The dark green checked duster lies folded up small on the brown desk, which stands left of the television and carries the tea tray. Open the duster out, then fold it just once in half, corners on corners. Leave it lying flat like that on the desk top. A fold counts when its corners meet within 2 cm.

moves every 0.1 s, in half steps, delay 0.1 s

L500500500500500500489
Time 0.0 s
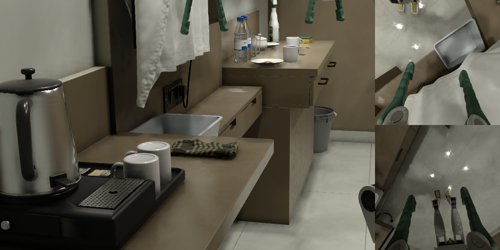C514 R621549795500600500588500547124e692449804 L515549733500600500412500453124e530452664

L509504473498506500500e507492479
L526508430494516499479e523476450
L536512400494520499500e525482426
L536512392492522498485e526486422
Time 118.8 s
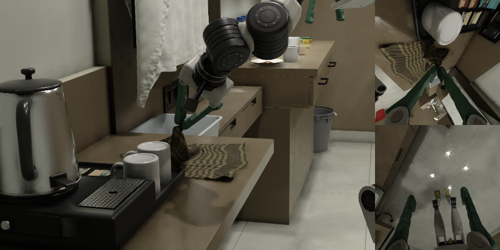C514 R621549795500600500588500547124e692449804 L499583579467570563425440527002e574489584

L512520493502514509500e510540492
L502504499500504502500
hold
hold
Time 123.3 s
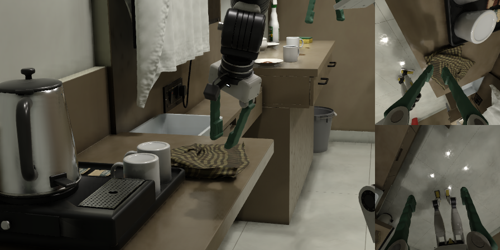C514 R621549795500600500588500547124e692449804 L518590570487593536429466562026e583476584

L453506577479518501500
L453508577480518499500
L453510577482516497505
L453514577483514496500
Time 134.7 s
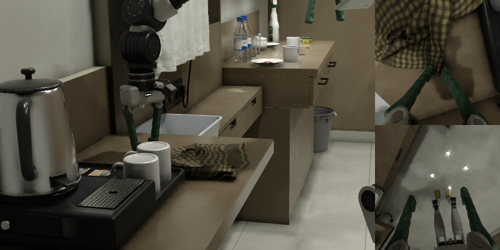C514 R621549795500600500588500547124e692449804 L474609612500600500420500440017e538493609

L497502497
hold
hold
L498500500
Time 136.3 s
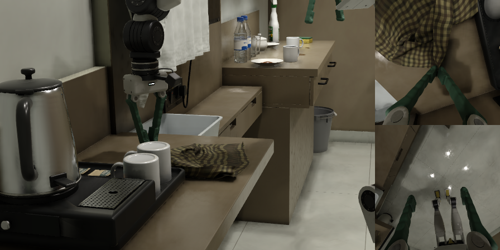C514 R621549795500600500588500547124e692449804 L477603612500600500420500440002e541489606

hold
L523476506500512500500e521486481
L546454512500524500500
L558444515500528500500
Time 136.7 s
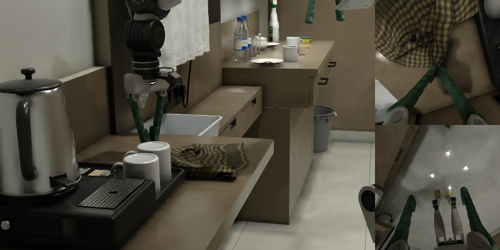C514 R621549795500600500588500547124e692449804 L478601613500600500418500443002e543488605

L562448516500530498500
L563456518500530498500
L565462519500532498500
L569464520502532499500e552470474
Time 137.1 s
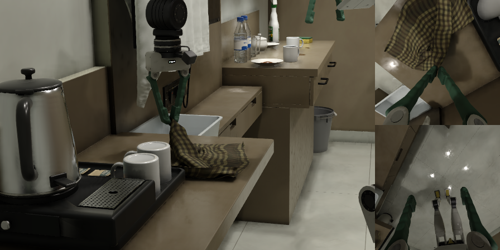C514 R621549795500600500588500547124e692449804 L491590617499600499408499462002e554478598

L567468519502530499500e547476477
L540480512500518498500e526488488
L513494505500506498500e507496498
hold
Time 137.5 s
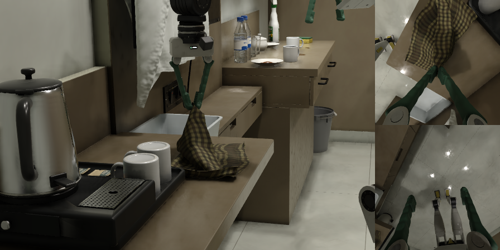C514 R622549795500600500588500547124e692449804 L504583621499600500402499481002e564473593

hold
L500500498
hold
hold
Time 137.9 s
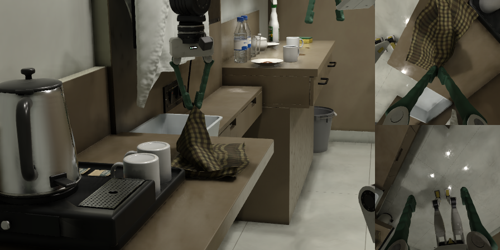C514 R621549795500600500588500547124e692449804 L504583621500600500402500481002e564473593

hold
L517516521500512500500
L537532542500522500500
L546542545500524500500
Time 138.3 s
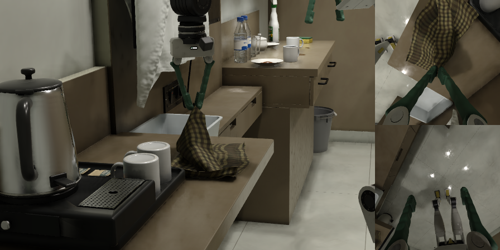C514 R621549795500600500588500547124e692449804 L506585622500600500401500484002e564473593

L548544537500522500500
L549548527502520500500
L549554517502518500500e504520491
L547558510500516498500e498526491
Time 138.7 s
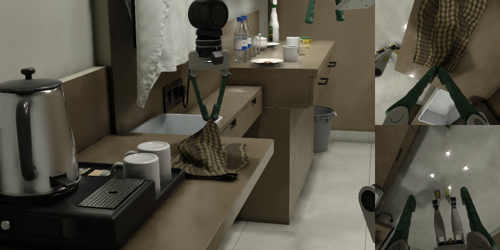C514 R621549795500600500588500547124e692449804 L516594630500600500400500501002e563475593

L539556508500514498500
L522536504500508500500
L508512502
hold
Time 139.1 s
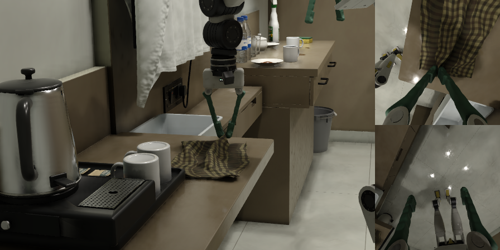C514 R621549795500600500588500547124e692449804 L524605632500600500401500511002e563480592

hold
hold
L508508502500502500500
L515514504500504500500
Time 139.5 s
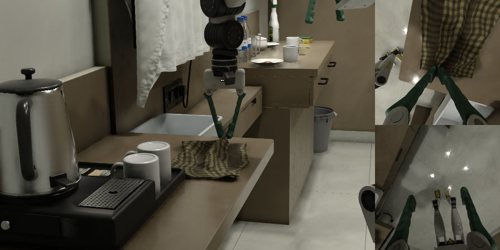C514 R621549795500600500588500547124e692449804 L524605632500600500401500511002e563480592

L517514506500506500500
L513512505500504500510
L512506501500502500500
L515502498500502500524
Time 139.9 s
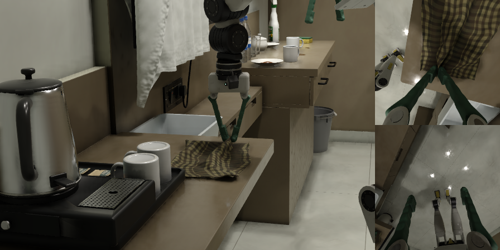C514 R621549795500600500588500547124e692449804 L527608633500600500401500514002e562480592

L517498496
L519498499500500500529
L519498499
L517498496500500500508
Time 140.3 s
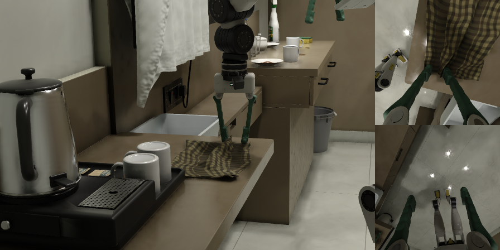C514 R621549795500600500588500547124e692449804 L531608633500600500401500514038e564480591

L515498498
L511500499
hold
hold
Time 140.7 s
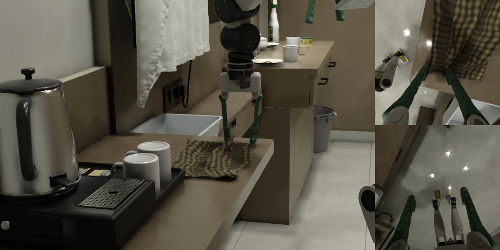C514 R621549795500600500588500547124e692449804 L534608633500600500401500514046e566479590

hold
L480494505500502500496e493506502
L463490509500506500490
L456494511500506500500
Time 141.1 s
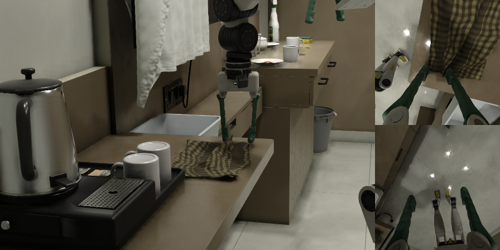C514 R621549795500600500588500547124e692449804 L531607633499600500401499516046e565479590

L458500512501506502490
L465502509501506502500
L474504506500506500500
L484508504497504495500
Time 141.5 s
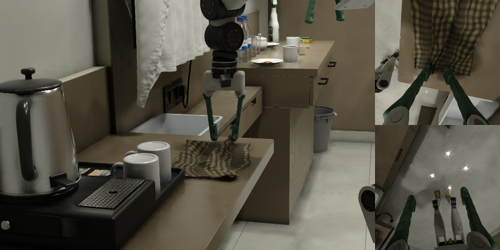C514 R621549795500600500588500547124e692449804 L523607635499600501402499520034e561480593

L494510500498500491500
L500510500498500491500
L502508499498500493500
hold
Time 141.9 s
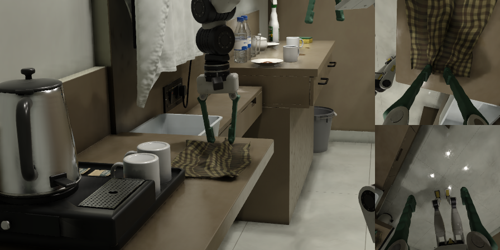C514 R621549795500600500588500547124e692449804 L522609636505600499402505521034e556482595

L500502500
L500504500
hold
L500502500500500498497
L500502500500500494500
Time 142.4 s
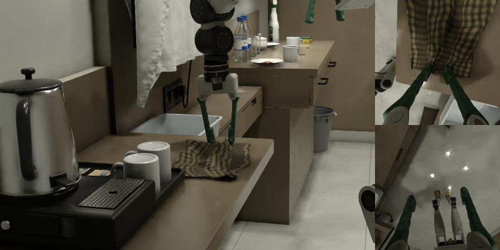C514 R621549795500600500588500547124e692449804 L522609636505600499402505521034e555482596

L498500500498500491500
L498502500499500498500
L498506500502500509505
L502506499503500511500
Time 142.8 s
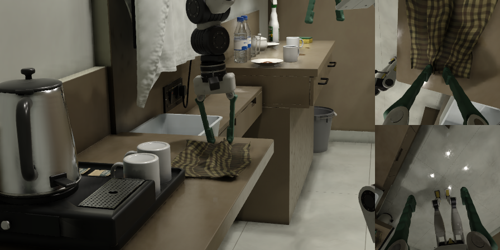C514 R621549795500600500588500547124e692449804 L521609635507600498403508521031e553482597

L506504500502500507515
L506504500501500504500e513504489
L508504500501500502514
L511504497
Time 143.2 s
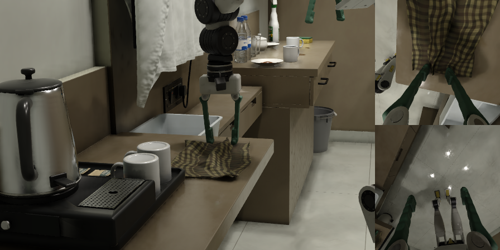C514 R621549795500600500588500547124e692449804 L522609635501600500402502521047e557482595

L513504497500502500515
L513504497
L511504497500500500513
L511504497
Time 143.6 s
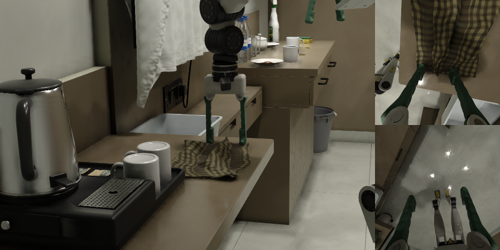C514 R621549795500600500588500547124e692449804 L525609635501600500402501522070e559481593

L511504497500500500505
L509504498
L507504498
hold
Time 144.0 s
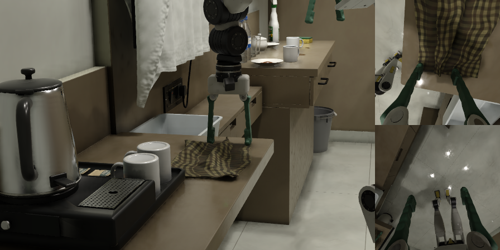C514 R621549795500600500588500547124e692449804 L527609634500600500402500522080e560481593

L502502499
L502498499
L501490496500500498494
L497472487
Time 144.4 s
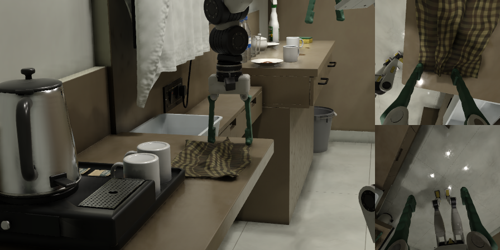C514 R621549795500600500588500547124e692449804 L527609634500600500402500522080e561480593

L493458471500502500490
L484464450500502502489e539480485
L476478434500500500481
L471488427
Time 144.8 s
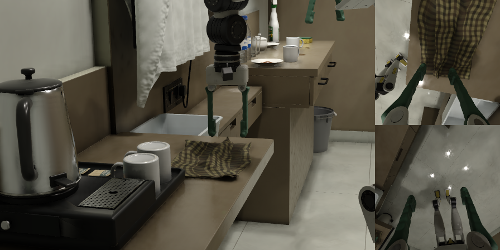C514 R621549795500600500588500547124e692449804 L525602626500600500403500523060e567476590

L472490431500500500500
L484492457
L496496484
hold
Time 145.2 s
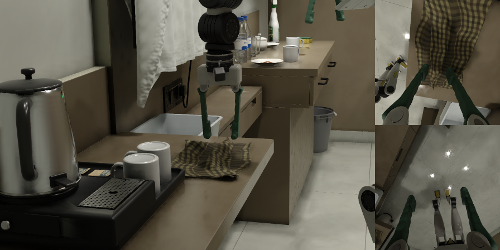C514 R621549795500600500588500547124e692449804 L520600614500600500403500523050e571474589

hold
hold
hold
L491512510500500500490
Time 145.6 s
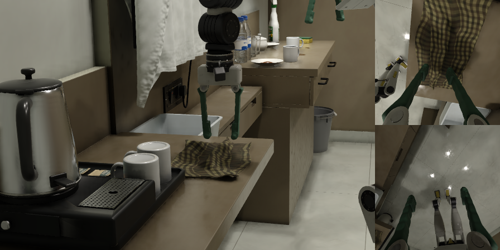C514 R621549795500600500588500547124e692449804 L520600614500600500403500523050e571474589

L483526518500500500482
L482538514
L488542505e477530502
L495532503
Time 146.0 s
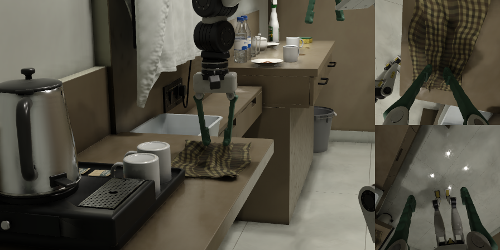C514 R621549795500600500588500547124e692449804 L517606617500600500403500523032e566477591

L500520502499500498503
L502510500
L502504499500500500512
L505504497
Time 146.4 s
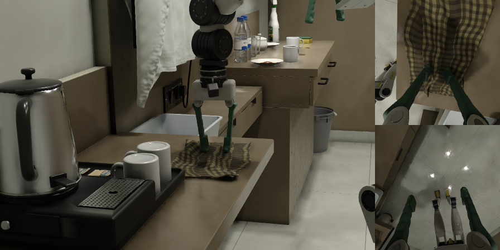C514 R621549795500600500588500547124e692449804 L517609617502600499403502522037e563480591

L507504498500500500511
L511504497
L511504499500500500511
L511504497
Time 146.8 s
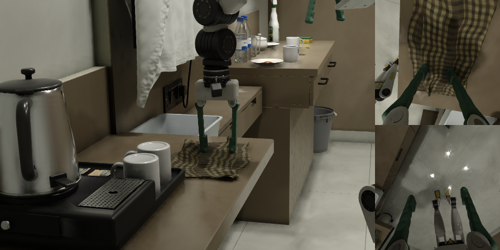C514 R621549795500600500588500547124e692449804 L519609617501600500403501522055e564480591

L511504499500500498504
L509504498
hold
hold
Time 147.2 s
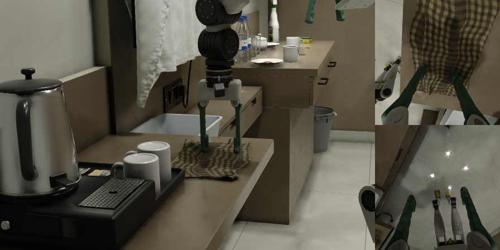C514 R621549795500600500588500547124e692449804 L520609616501600500403501522063e565479590

hold
L502502499502500507503
L500500500503500513514
L496500501503500511500
L491502502501500504517
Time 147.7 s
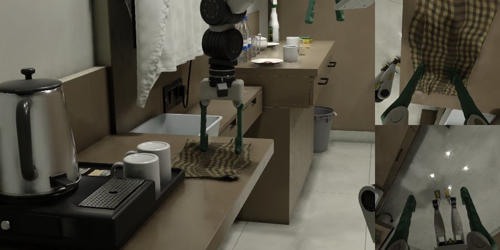C514 R621549795500600500588500547124e692449804 L520609617496600501403496522073e569479588

L485504502
L485506502500500500520
L483506502500500500500
L484506504500502500520
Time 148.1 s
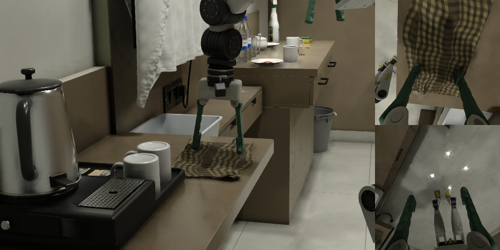C514 R621549795500600500588500547124e692449804 L518609617495600501403495522098e568479589

L483506504
L485506502500500500510
L489504501e496510501
L491502502
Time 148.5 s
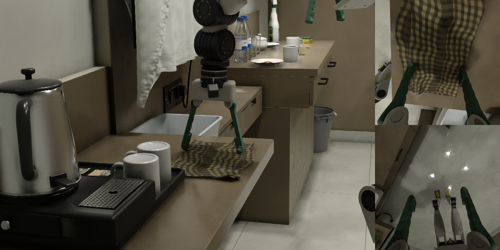C514 R621549795500600500588500547124e692449804 L515610618496600501403496523122e564480590

L496496501500500500500
L500486502500500500490
L508470510501500504490
L515460520502500507462
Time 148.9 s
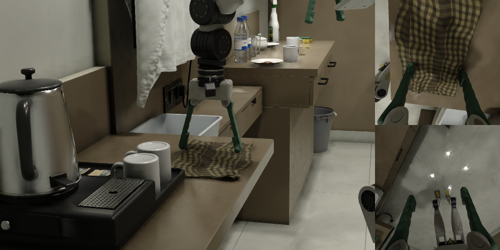C514 R621549795500600500588500547124e692449804 L514608618497600501403497523122e564480591

L521470532501500502500
L523488539499500498460
L522498543498500493464e484504506
L522498543500500494460
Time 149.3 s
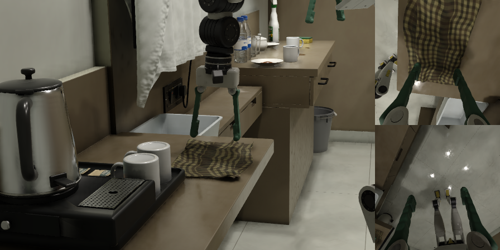C514 R621549795500600500588500547124e692449804 L518602624495600501403495523085e567477590

L524498543500500494472
L524498537500500494500
L514498524499500496500
hold
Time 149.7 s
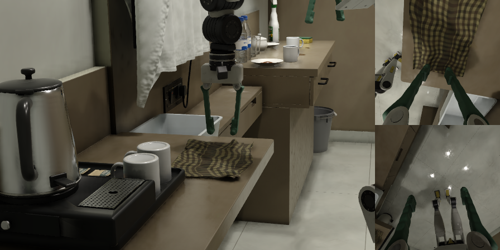C514 R621549795500600500588500547124e692449804 L523602633499600500403499523042e563478592

hold
hold
L505512503500502500508
L509526506500504500509
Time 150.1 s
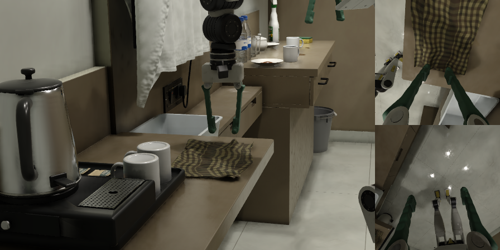C514 R621549795500600500588500547124e692449804 L523602634500600500403500523042e562478593

L505530503500504498500
L502528500500502498504
L500522500
L500516500
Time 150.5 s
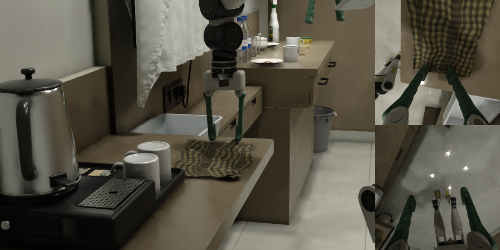C514 R621549795500600500588500547124e692449804 L524608635501600500403501525051e559480594

L502508500500498500503
L504504499500500500511
L505504497e503506497
L507504498500500500516e505506495
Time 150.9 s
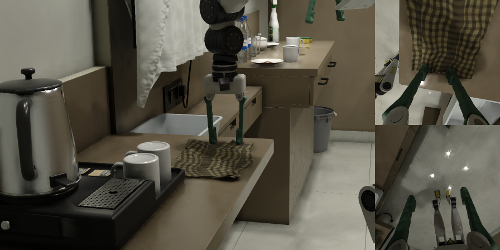C514 R621549795500600500588500547124e692449804 L525609635501600500403501525052e559481594

L507506498
L507504498500500500505
L509504498
hold
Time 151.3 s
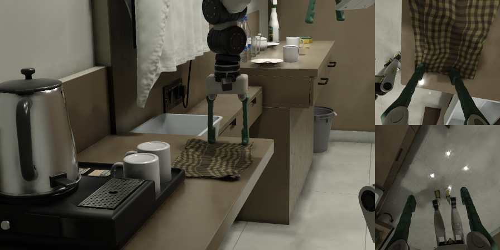C514 R621549795500600500588500547124e692449804 L526609635500600500403500525072e560481593

L505504497
hold
L502498499
L501490496
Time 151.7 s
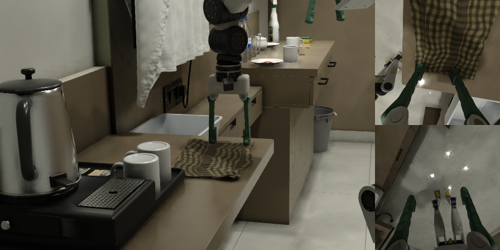C514 R621549795500600500588500547124e692449804 L527609635500600500403500525072e560481593

L496466491
L490442483500500502512
L483428471e542464488
L477422461500500500524e544464489
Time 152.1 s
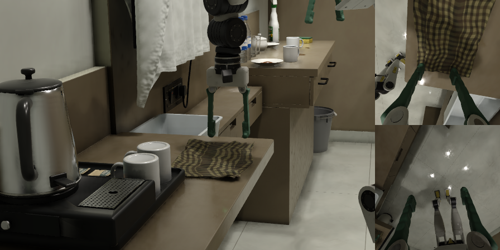C514 R621549795500600500588500547124e692449804 L526602633500600500403500525072e564476592

L476422450
L479426445500500498521
L484430440
L488436441
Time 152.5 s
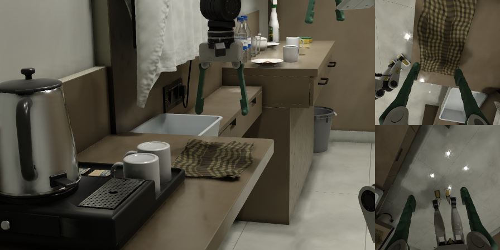C514 R621549795500600500588500547124e692449804 L521586622500600500403500525103e574467590

L493460461
hold
L498500500
hold
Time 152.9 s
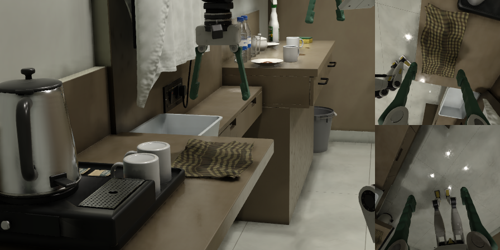C514 R621549795500600500588500547124e692449804 L520576614500600501403500525111e579462591

L501504504500500502485
L508524525500508502500
L515546547500514500471e474528497
L516560558500518500500e466536497
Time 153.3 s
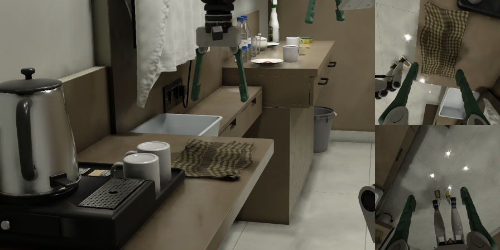C514 R621549795500600500588500547124e692449804 L520579616500600500404500527098e578463591

L516562558500518500485e460536502
L517564554500520500500e455536507
L514566551500522500489e452538510
L513568547500522500500e449540514
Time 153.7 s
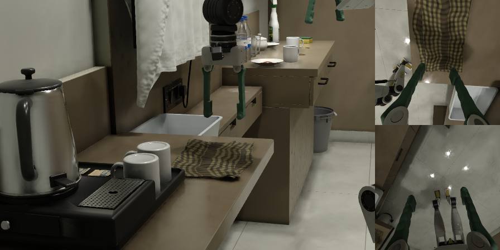C514 R621549795500600500588500547124e692449804 L524592629500600500408500540070e570471591

L510568540500520500500
L506554526500512500500
L504538509500504498500
L502524500
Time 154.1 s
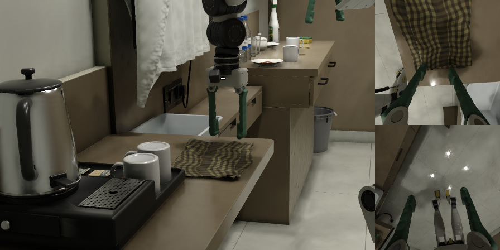C514 R621549795500600500588500547124e692449804 L526606637500600500415501552062e559478594

L500516500499500498500
L498508500498500500500
hold
hold
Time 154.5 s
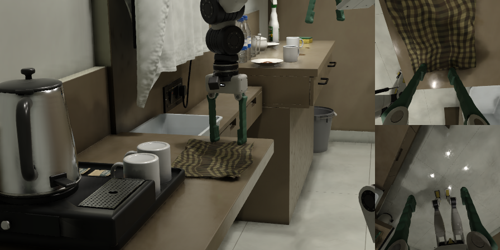C514 R621549795500600500588500547124e692449804 L526609637501600499415502552062e556480596

hold
L500504498500500498503
L502504499500498498510
L505504497500496500500
L509504496500494500518
